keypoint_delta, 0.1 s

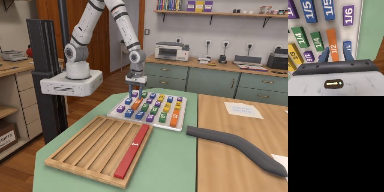R -28 376 918, -2 100 0, -96 -2 28, 44. Base. Camera 1295, 2 37 93, 100 -6 0

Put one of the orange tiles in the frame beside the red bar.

R509509506503500504502501498 B500500500
